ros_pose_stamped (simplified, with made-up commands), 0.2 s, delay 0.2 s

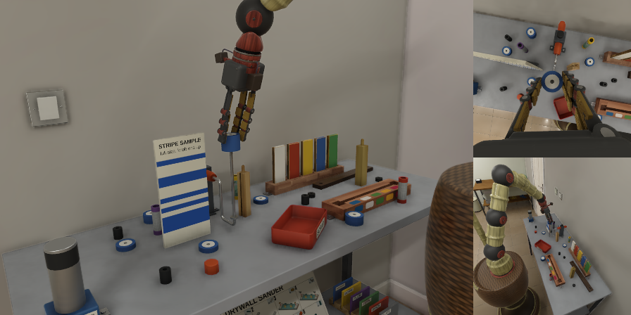R 585 298 265, 32 2 -95, 9 -100 1, 46. Camera -116 905 442, 72 -64 -25, -67 -74 -4
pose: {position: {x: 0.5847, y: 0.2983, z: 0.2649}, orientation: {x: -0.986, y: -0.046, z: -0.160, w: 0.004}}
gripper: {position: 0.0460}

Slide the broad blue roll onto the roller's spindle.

pose: {position: {x: 0.5841, y: 0.2985, z: 0.2569}, orientation: {x: -0.986, y: -0.045, z: -0.160, w: 0.004}}
gripper: {position: 0.0412}
